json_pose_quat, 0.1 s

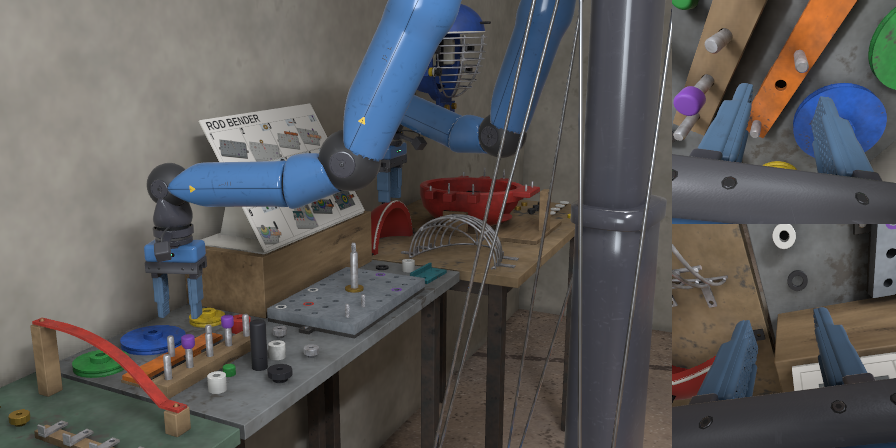R 502 -288 181, 0 0 -100, -10 99 0, 48. L 514 380 92, 0 -1 -100, 90 43 0, 51. Base. Camera -472 1233 546, 58 -78 -23, -80 -59 -2
{"right": {"position": [0.502, -0.288, 0.181], "rotation": [0.001, -0.052, 0.999, -0.002], "gripper": 0.048}, "left": {"position": [0.514, 0.380, 0.092], "rotation": [0.001, 0.534, 0.845, -0.003], "gripper": 0.051}, "base": [0.000, 0.000, 0.000]}

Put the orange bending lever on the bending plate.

{"left": {"position": [0.516, 0.389, 0.083], "rotation": [0.000, 0.601, 0.799, 0.001]}}
